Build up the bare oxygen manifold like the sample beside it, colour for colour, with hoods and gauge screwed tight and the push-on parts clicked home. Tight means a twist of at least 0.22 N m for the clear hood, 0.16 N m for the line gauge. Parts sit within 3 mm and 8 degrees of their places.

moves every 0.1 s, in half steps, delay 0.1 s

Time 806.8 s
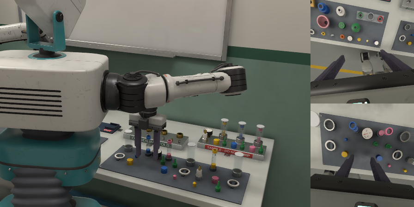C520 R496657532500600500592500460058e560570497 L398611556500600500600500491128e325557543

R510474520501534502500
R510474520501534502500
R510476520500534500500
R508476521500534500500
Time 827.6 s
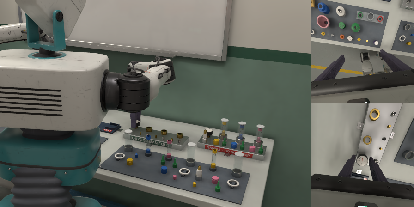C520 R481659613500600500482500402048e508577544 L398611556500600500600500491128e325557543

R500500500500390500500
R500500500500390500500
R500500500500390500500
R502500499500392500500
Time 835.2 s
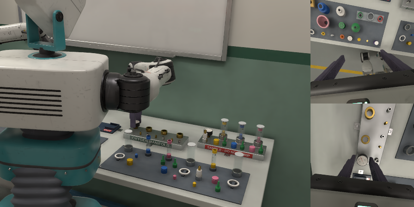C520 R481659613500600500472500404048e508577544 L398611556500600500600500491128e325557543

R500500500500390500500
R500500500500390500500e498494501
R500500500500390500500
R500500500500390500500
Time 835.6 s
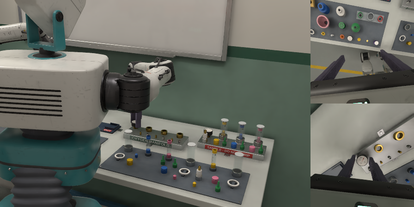C520 R481659613500600500553500415048e508577544 L398611556500600500600500491128e325557543

R500500500500392500500
R500500500500392500500
R500500500500390500500
R500500500500416500500
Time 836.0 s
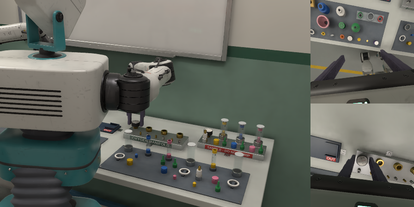C520 R481659613500600500600500492048e508578544 L398611556500600500600500491128e325557543

R500500500500460500500
hold
hold
R500500500500500500487
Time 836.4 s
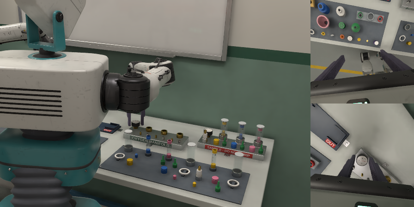C520 R481659613500600500598500520048e508578544 L398611556500600500600500491128e325557543

hold
hold
hold
hold
R502500499500502500495
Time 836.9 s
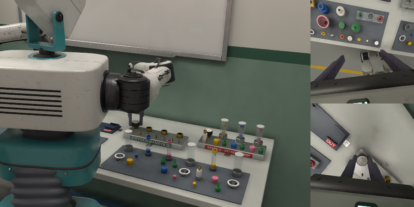C520 R481659613500600500598500521039e508578544 L398611556500600500600500491128e325557543

R500500500500524500500
R500500500500562500500
R500500500500590500500
R500500500500598500500
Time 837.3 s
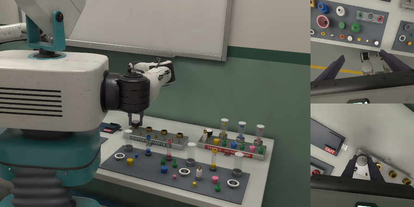C520 R481659613500600500599500489038e508578544 L398611556500600500600500491128e325557543

R500500500500598500500
R500500500500598500500
R500500500500600500500
R500500500500600500500
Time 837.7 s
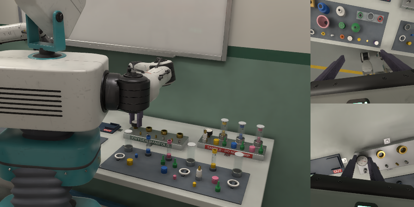C520 R481659613500600500565500424038e508578544 L398611556500600500600500491128e325557543

R500500500500598500500
R500500500500598500500
R500500500500600500500e498494501
R500500500498600501500
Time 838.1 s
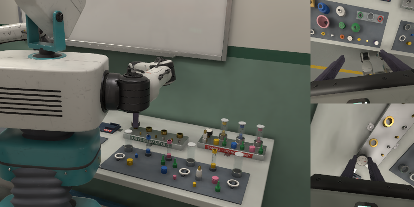C520 R481659613500600500486500401038e508577544 L398611556500600500600500491128e325557543

R500500500498600501500
R500500500500598500500
R500500500500598500500
R500500500498600501500
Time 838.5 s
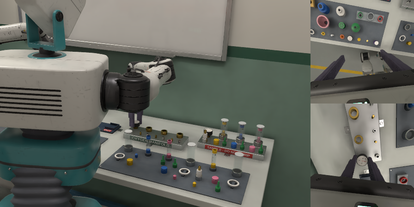C520 R481659613500600500428500430038e508576544 L398611556500600500600500491128e325557543

R500500500500600500500
R500500500500600500500
R500500500500580500500e496490502
R500500500500540500500
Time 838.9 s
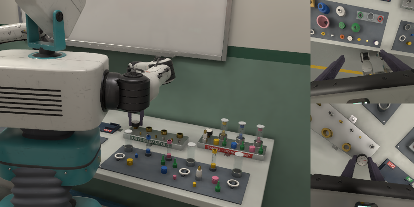C520 R481659613500600500400500495039e508576544 L398611556500600500600500491128e325557543

R500500500500514500500
hold
hold
R501500502500502500510
R501500502500502500509
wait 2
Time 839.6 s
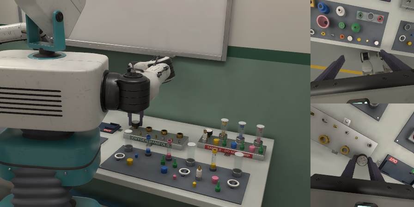C520 R481659613500600500400500505038e507575544 L398611556500600500600500491128e325557543

hold
hold
hold
hold
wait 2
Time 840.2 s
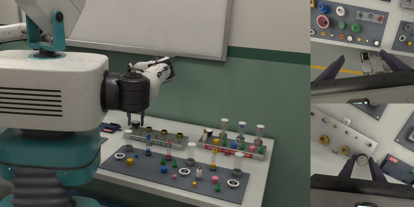C520 R481659613500600500400500506047e507575544 L398611556500600500600500491128e325557543

R499500498500456500500
R499500498500412500500
R500502500500396500500
R500502500500396500500
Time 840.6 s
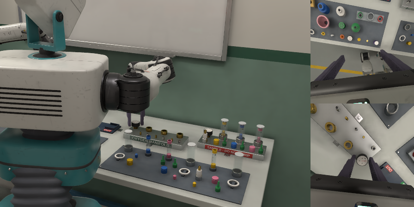C520 R481659613500600500411500455047e508576544 L398611556500600500600500491128e325557543

R500500500500396500500
R502500499500396500500
R500500500500396500500
R500496500500402500500
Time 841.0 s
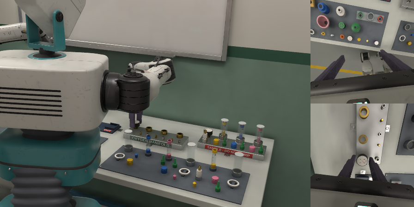C520 R481659613500600500470500405047e508577544 L398611556500600500600500491128e325557543

R499476498500434500500
R499454494500468500510
R496448478500478500500 L500500500
R493452459500474500500
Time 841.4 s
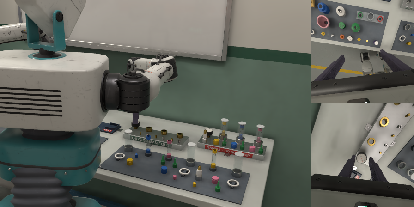C520 R481653611500600500503500400047e510574544 L398611556500600500600500491128e325557543

R489462443498470501500
R489472432498468501500
R486476427500468500500
R485476425500468500500e543472474
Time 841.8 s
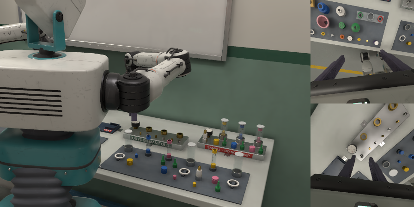C520 R478644596500600501530501404057e524566537 L398611556500600500600500491128e325557543

R487480424497466499500
R487484424497466499500
R485490425498468501500
R484496423498468501500
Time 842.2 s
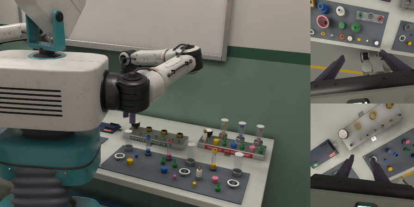C520 R475641582500600501550501414057e530562533 L398611556500600500600500491128e325557543

R484498423497468499500
R485502425497466499500
R486514427498466501500
R489528432498468501500
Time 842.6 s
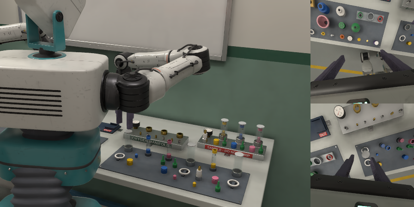C520 R471641563500600501573501432057e537562528 L398611556500600500600500491128e325557543

R490546445497468499500e505512497
R489560456498468501500
R492566466498468501500
R496566473500470500500
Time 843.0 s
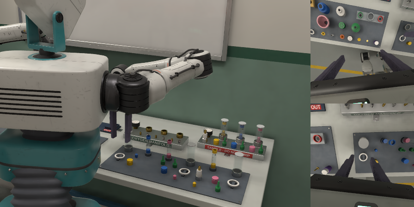C520 R469654552500600500588500452057e538567528 L398611556500600500600500491128e325557543

R496552484500478500500
R498534492500488500500
R499516498
R500504500
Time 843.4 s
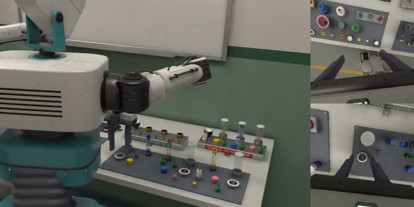C520 R469662550500600500592500462057e537571529 L398611556500600500600500491128e326557543

hold
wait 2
R500516500
R500530500
R500524500
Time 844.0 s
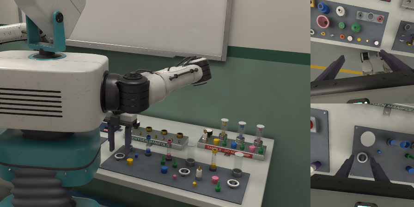C520 R469664550500600500592500462057e537573529 L398611556500600500600500491128e326557543

R500510500
R500504500
hold
hold
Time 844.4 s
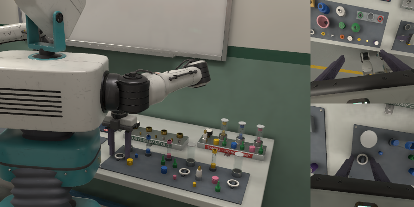C520 R469667550500600500592500462057e537574529 L398611556500600500600500491128e326557543

R500500500500500500480
hold
hold
hold
hold
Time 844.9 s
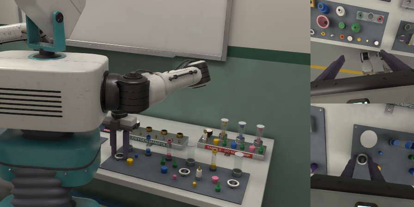C520 R469667550500600500592500462040e537574529 L398611556500600500600500491128e326557543

R500500500500500500496
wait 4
R502472504
R504442509
R509420518
R513410527e508452489
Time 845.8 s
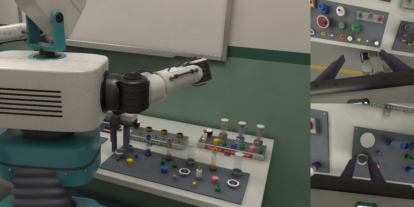C520 R469660551500600501592501462040e538571528 L398611556500600500600500491128e326557543

R518416536e504456491
R521434543e504468491
R531460563
R540482581
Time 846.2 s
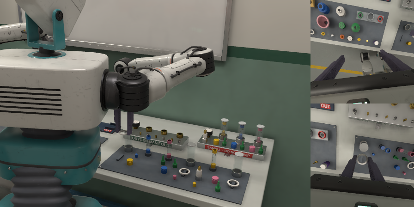C520 R473643559500600500592500462040e540562526 L398611556500600500600500491128e325557543

R544500590
R545512591
R545522591
R545530591
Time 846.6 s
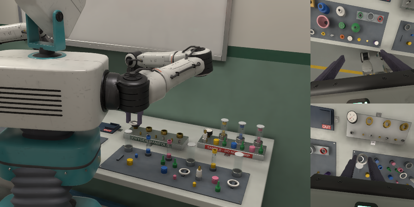C520 R482641578499600499592500462040e538563528 L398611556500600500600500491128e325557543

R545536591
R544538588
R537542575
R530546561
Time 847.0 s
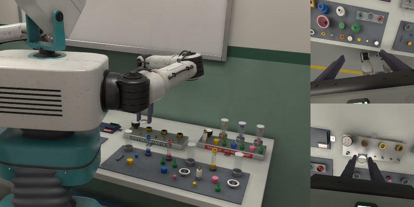C520 R492648597499600499592500462040e531569534 L398611556500600501600500491128e325557543

R517544539
R507534519
R503520505
hold
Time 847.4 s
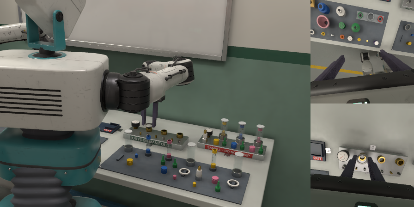C520 R497657606500600500592500462040e524575538 L398611556500600500600500491128e325557543

hold
hold
R500504500
R498508501
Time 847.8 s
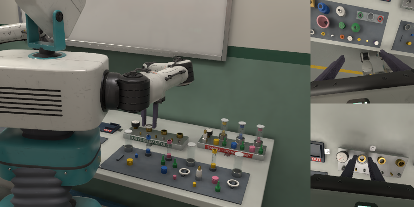C520 R497658606500600500592500462040e524575538 L398611556500600500600500491128e325557543

R497514499
R499518498
R500520500
R500520500
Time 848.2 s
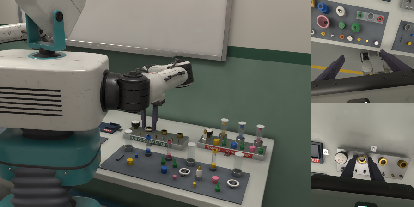C520 R496661606500600500592500462040e524577538 L398611556500600500600500491128e325557543

R500512500
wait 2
R500502500500500500510
R500502500500500500508
hold
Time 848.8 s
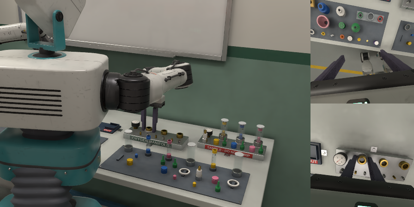C520 R496663606500600500592500462040e523578538 L398611556500600500600500491128e325557543

hold
hold
hold
hold
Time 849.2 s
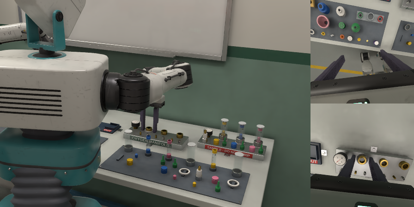C520 R496663606500600500592500462048e523578538 L398611556500600500600500491128e325557543

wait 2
R502476499e504480500
R505452493500502500490
R518446478500504500500
R534458461500504500500
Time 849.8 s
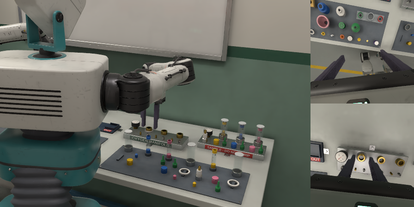C520 R497657605500600500592500461048e525574537 L398611556500600500600500491128e326557543

R551470441500506500500
R562478427498506501500
R568482421498506501500
R568482421498508501500
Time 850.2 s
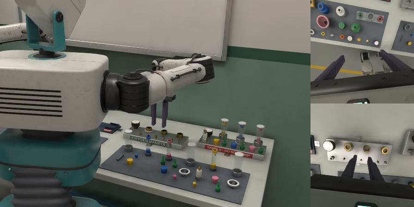C520 R509650591500600501590500457038e540569526 L398611556500600500600500491128e325557543

R567482420498508501500
R567484420498506501500
R568484421497506499500
R566482422497506499500
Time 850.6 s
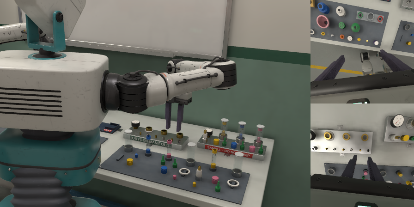C520 R526646571500600501587500451038e557568503 L398611556500600500600500491128e325557543

R566482422498506501500
R567484420498508501500
R567484420499508498500
R568484421499506498500
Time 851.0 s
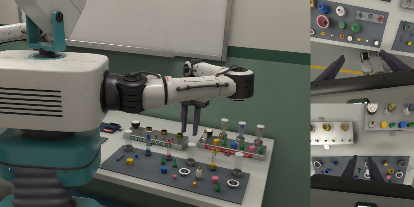C520 R539643556499600501585501447038e563569487 L398611556500600500600500491128e325557543

R566484422498506501500
R565486423498506501500
R557496431497506499500
R547506446497506499500
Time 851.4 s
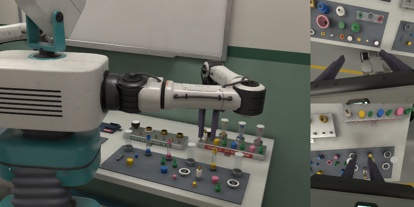C520 R554639539499600501582501443038e565573466 L398611556500600500600500491128e325557543

R529518468
R514526484499502498500
R506518495
hold
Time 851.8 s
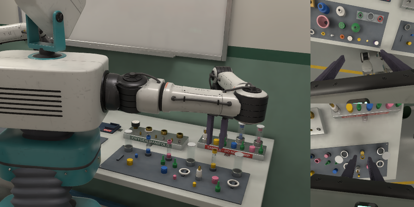C520 R559644532500600500581500441038e564575457 L398611556500600500600500491128e325557543

hold
hold
R498518501
R498536501
R500540500
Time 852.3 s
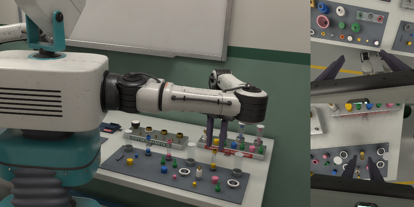C520 R559647532500600500581500441038e564575458 L398611556500600500600500491128e326557543

R501532502
R501520502
R500510500
hold
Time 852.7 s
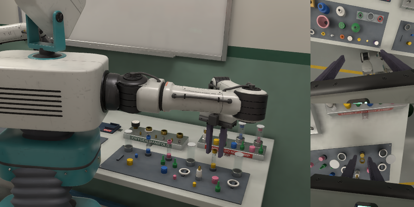C520 R559652533500600500581500441038e564575458 L398611556500600500600500491128e326557543

hold
R500500500500500500476
hold
hold
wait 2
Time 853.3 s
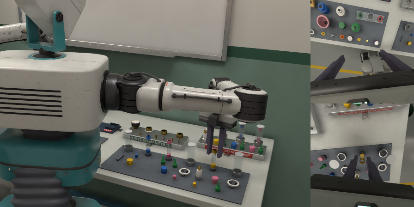C520 R559653533500600500581500441016e564575458 L398611556500600500600500491128e326557543

R500500500500500500496
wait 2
R497476504
R490452512
R474450529
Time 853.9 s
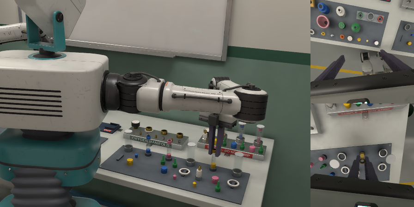C520 R559651533500600500581500441016e564575458 L398611556500600500600500491128e326557543

R461460546
R447470564
R436480574e498480586
R434488578e492474591
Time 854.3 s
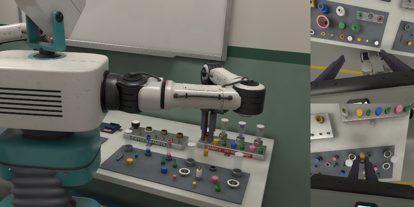C520 R551641542500600500581500441016e565573469 L398611556500600500600500491128e326557543

R432494579e486472589
R433496580
R434494579
R434494578
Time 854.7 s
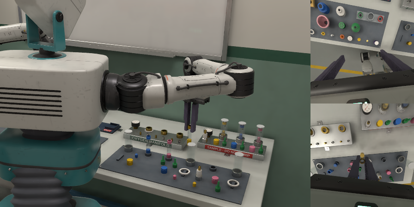C520 R536639560501600499581499441016e562567490 L398611556500600500600500491128e326557543

R434494578
R432494579
R432494579
R434494578
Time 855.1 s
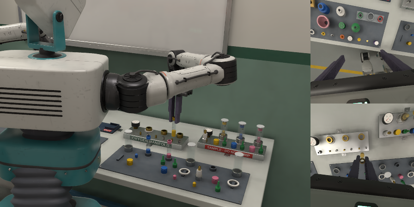C520 R519638579500600499581499441016e550564515 L398611556500600500600500491128e326557543

R434496578
R434496579
R435496577503500501500
R446504562
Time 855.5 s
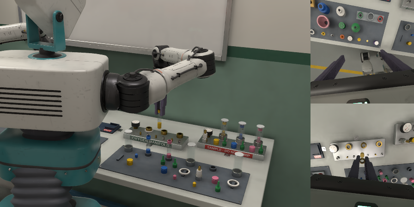C520 R506637595500600499581499441016e538564527 L398611556500600500600500491128e326557543

R460514549
R477524529
R489528514e483506511
R498518505
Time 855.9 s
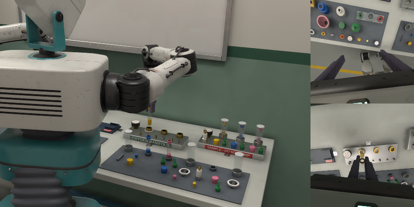C520 R497641606500600500581500441016e525566537 L398611556500600500600500491128e326557543

hold
hold
hold
hold
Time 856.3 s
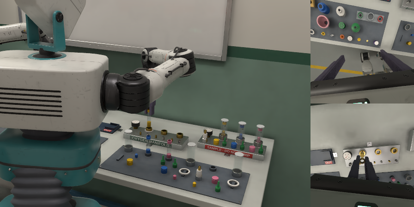C520 R496642606500600500581500441016e525566537 L398611556500600500600500491128e326557543

R500502500
R500506500
R500514500
R500518500
R500522500
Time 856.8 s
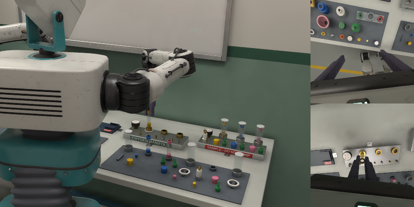C520 R496645606500600500581500441016e525568537 L398611556500600500600500491128e326557543

R500520500
R500512500
hold
hold
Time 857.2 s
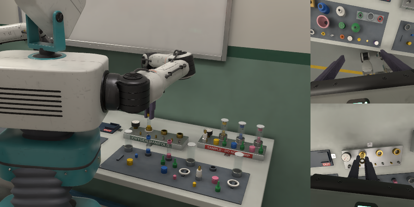C520 R496647606500600500581500441016e525569537 L398611556500600500600500491128e326557543

R500502500500500500510
hold
hold
hold
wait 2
